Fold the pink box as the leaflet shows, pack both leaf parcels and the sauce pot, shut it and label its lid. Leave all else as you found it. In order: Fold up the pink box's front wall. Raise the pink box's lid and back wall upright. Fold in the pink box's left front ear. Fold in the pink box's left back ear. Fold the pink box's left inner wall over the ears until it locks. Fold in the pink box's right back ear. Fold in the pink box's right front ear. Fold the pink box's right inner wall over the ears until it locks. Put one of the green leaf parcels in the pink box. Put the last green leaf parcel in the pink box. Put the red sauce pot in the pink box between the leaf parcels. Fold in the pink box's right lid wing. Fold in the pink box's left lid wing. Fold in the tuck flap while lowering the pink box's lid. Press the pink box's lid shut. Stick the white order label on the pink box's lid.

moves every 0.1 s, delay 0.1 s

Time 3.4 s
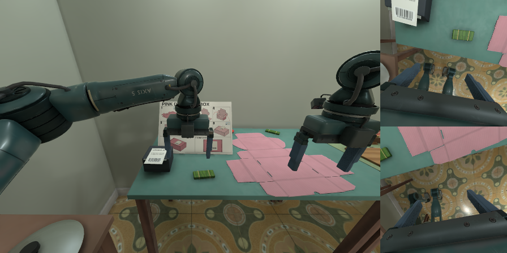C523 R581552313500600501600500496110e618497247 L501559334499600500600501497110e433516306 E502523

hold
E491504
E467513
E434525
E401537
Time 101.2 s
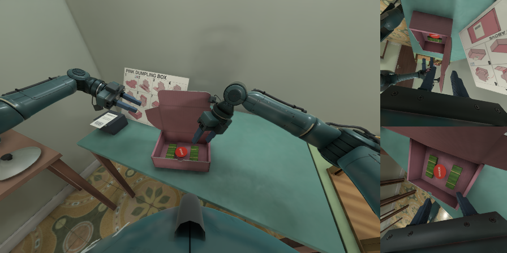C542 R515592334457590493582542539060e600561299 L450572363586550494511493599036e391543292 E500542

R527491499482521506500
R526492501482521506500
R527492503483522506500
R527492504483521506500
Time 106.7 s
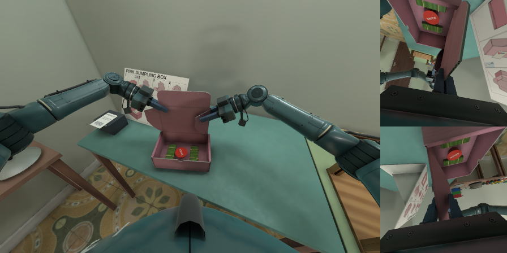C542 R515580357414550509491502400020e607563293 L479575362586550493509498600002e400548299 E500542

R497500502
R497500502
R497500503
R497500503
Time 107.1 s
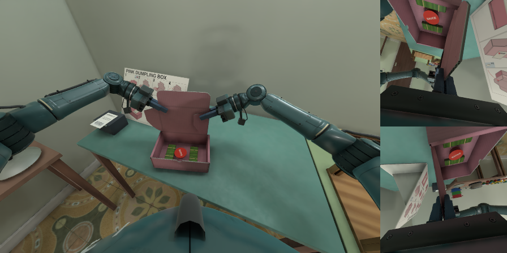C542 R514580358414550508491502400006e606563294 L479575362586550492510498600002e400548299 E500542

hold
hold
hold
L503501500500500500532
hold
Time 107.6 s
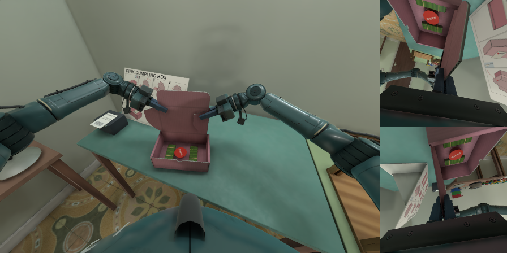C542 R514580358414550508492502400006e605563294 L479575363586550493509498600002e400548299 E500542

hold
hold
hold
hold
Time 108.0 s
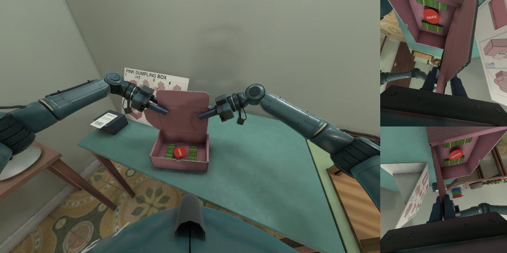C542 R513580359414550509491502400006e605563294 L480575362586550493510498600034e400548299 E500542

L487501501e496497498
L466505503e489497491
L453510502
L453516498
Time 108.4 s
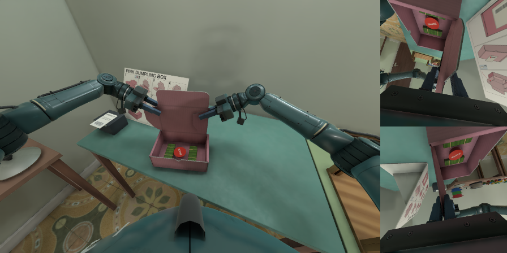C542 R514580359414550509491502400006e605563294 L470577363586550493509498600034e398547298 E500542

L468516488
L489509474
L508504468
L521502470
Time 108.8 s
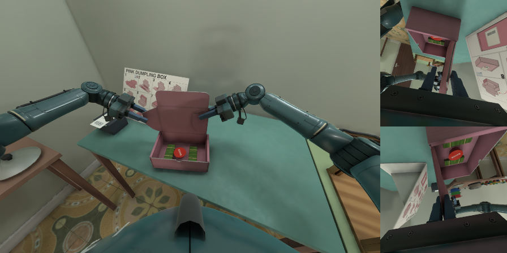C542 R513580358414550507493502400006e605563294 L459582356586550494509498600035e390549290 E500542

L529502477
L529501487
L522500495
hold
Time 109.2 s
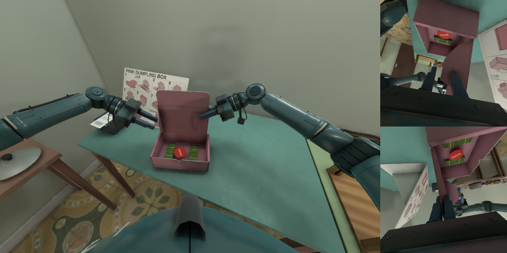C542 R514580358414550508492502400006e605563294 L469582348586550493509498600034e387550286 E500542

hold
L502500499
Le501496502
hold
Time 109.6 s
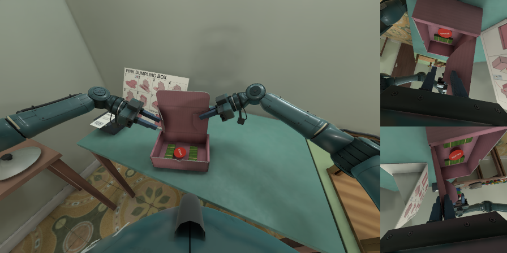C542 R514580358414550508491502400006e605563294 L471582348586550493509498600034e387550287 E500542

hold
hold
R498501493508501499500 L498503499500500500466
R498503486516501499500 L495508498
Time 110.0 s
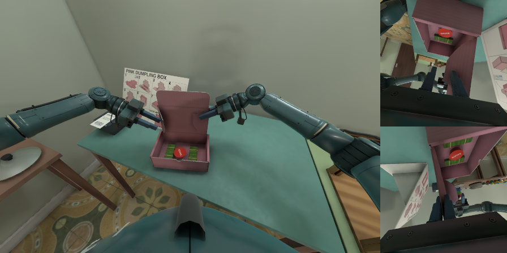C542 R514580358414550509491503400006e605563294 L471583348586550493509498600033e387549287 E500542

R498505482518500499500 L495510496
R498506483518499498500 L496511496
R497507483518499498500e514501485 L497511495
R497509483518498499500e513502485 L498512493
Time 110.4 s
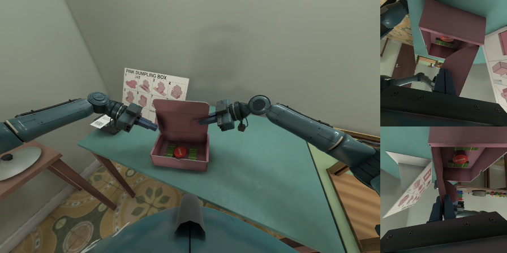C542 R513581351416549525490531405006e612565287 L469587346586550493509499600000e386551285 E500542

R498510483518498499500 L499512492
R498511483517498499500 L499512492
R497512484517498498500 L498511492
R497514485517498498500 L495510492
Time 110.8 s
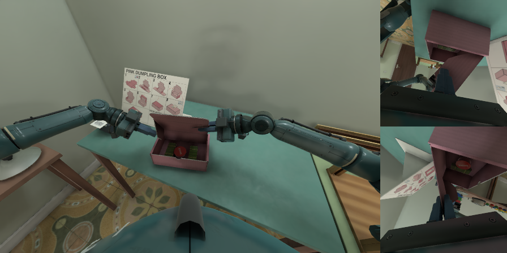C542 R513585345418542538491556418006e618565281 L468592342586550493509498600000e384552283 E500542

R497515486517498499500 L486504493
R497516486517499499500 L477496494
R497514488514499498500 L476488493502500501500
R498512491510499499500 L481482491505500502500
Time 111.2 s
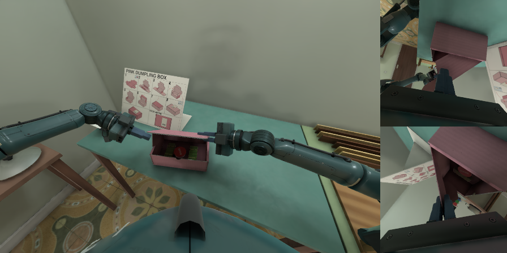C542 R512590339418533547494577436006e620570274 L461592339586550493509498600000e381552278 E500542

R499508495506500500500 L492470490509500505500
L505460488513500508500
L517466489515500508500
L525478490516500508500
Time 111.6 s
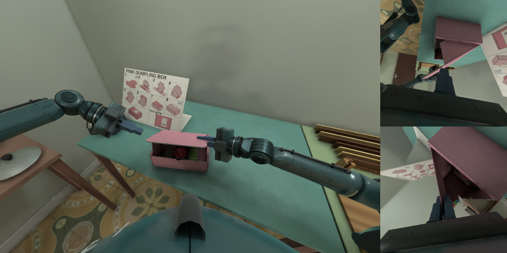C542 R511592338419530550496582443006e620575270 L460579334581558502510483598000e376546271 E500542

L531490492516499509500e502489505
L536496493516499509500e505491511
L539499493516500508500e508491517
L539499492516500508500e511491522
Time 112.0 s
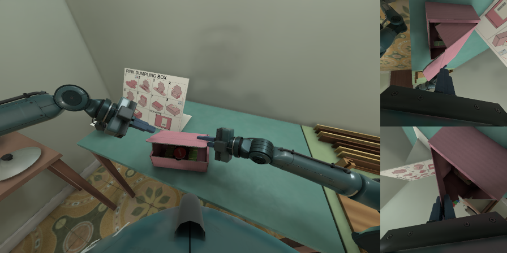C542 R511592337419530549496582443006e620575270 L474575331573566518513461591000e376542272 E500542

Re501497501 L538498493516499509500
L537498493516499509500
L531499495513500507500
L524499497510499505500
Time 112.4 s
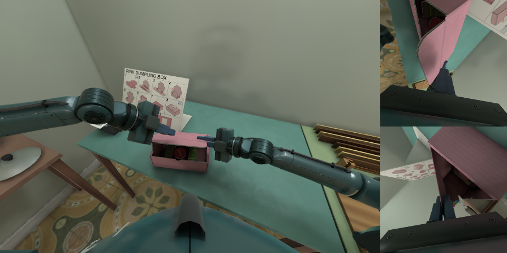C542 R511592338418530549496582443006e620574271 L491574327565568534519443580000e383537283 E500542

L512499499506499502500
L504499499
hold
hold
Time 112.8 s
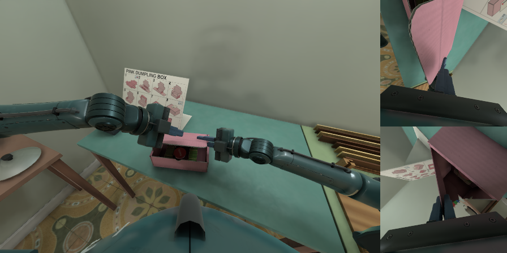C542 R511592338419530550496582443006e620574271 L495573326563567539520437575000e388537289 E500542

L503505496502501501500
L506511491503501502500
L509517486504501502500
L510521485505501502500
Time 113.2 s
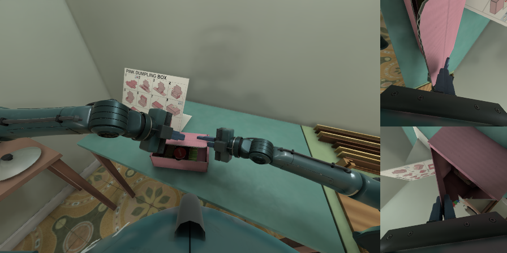C542 R511592338419530550496582443006e620574271 L497577323562567541522436573000e389538290 E500542

L507526488504501502500e507527505
L504531493e503537499
L503533503e504537497
L504531512e505532497
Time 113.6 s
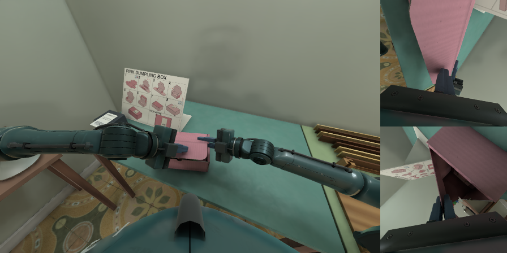C542 R512593337418530549497583444006e620573271 L499587320560566544524432569000e391548292 E500542

L505526520e507525499
R497500500499501502500 L504522524
R496504496504500502500 L502522515
R495510491511499501500 L500521504
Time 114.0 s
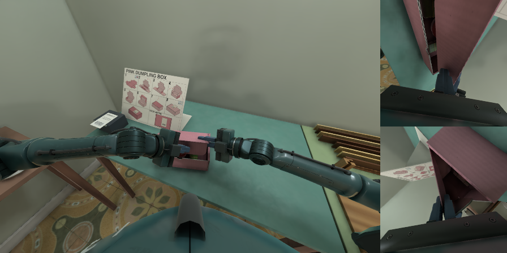C542 R512594338420530552497584446006e620575270 L501596327561566543524432569000e393558291 E500542

R495513488514498501500 L500516494
R495513489514497500500 L500509489
R496510493508498500500 L501503492
L501499499501500500500
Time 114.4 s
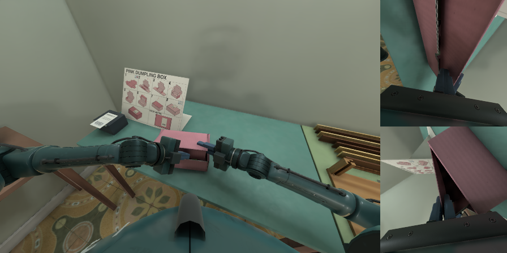C542 R511598335420519556498594465006e618584262 L500602323560567543525433570000e393562289 E500542

R498504498500499500500
hold
L500496502
R499503498 L495492496501501500500
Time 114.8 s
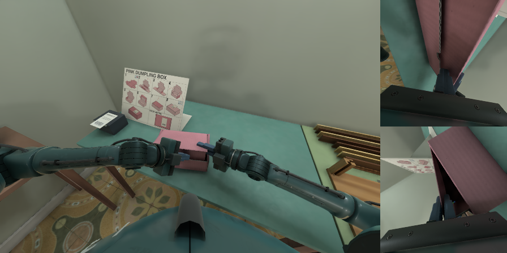C542 R511598335420518557498594467006e617585261 L500602323560568543525433570000e393563289 E500542

L490484493500501501500
L488472497496502504500
L491465506493503507500e498463511
L494476520492503508500e508466516
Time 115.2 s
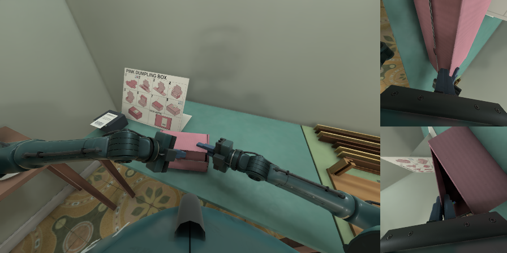C542 R511599335419519556499594467006e617585262 L497593321558571539529437572000e391557289 E500542

L497492533491503508500
L499503542491503508500
L500507545492503508500
L500514543493503506500
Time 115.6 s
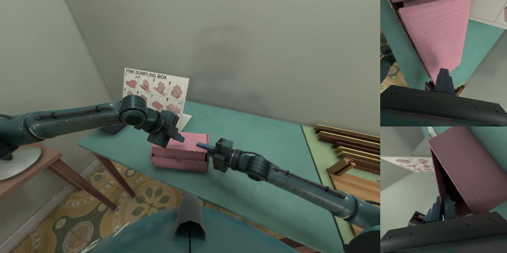C542 R511599335419519556499594467006e617585262 L495590336550582527540451578000e396547296 E500542

L501521537495502504500
L501526524498500503500
R500502501499500501519 L500525512
R500500501 L499515504
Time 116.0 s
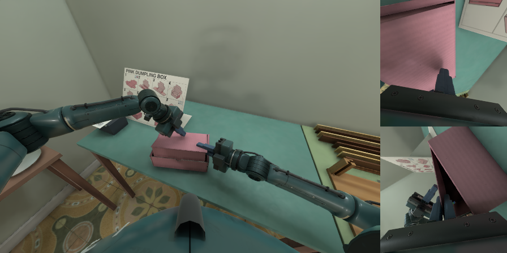C542 R511599335419519556499594467007e617585261 L496599350546587520544459580000e405549302 E500542

R502498501499500500500 L500506501
R511497497499498499500 L500504500500500500500
R522499493499495498500
R527500492500494496500
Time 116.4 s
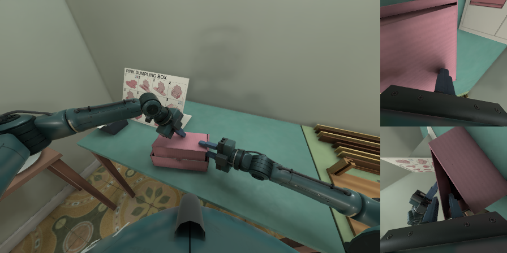C542 R514598334418520554501594466025e620581262 L496601351546586521544458579000e406551302 E500542

R527500493500494495500
R523500495499495494500 L499505499
R519499498500496492500 L499506499
R516499499500496491500 L499507499
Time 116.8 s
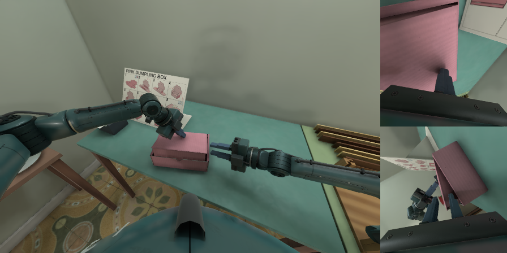C542 R525598331416527547511593466025e629559265 L496602350546586521544458579000e406551302 E500542

R516499499500496490500 L499507500
R516499499499496490500 L500507500
R516499499499496491500e500463504 L500507499
R512499500500497493500 L500508499
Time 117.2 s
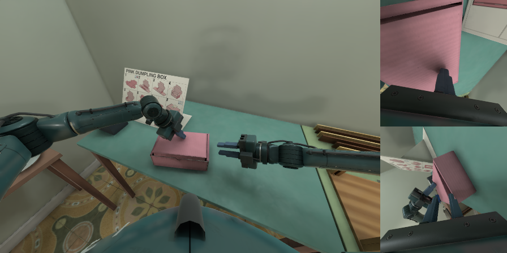C542 R532597330418539542526591467025e630542269 L496604350546586521544458579000e406552302 E500542

R505500500 L500508499
L500506499
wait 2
L500501499
L500499499
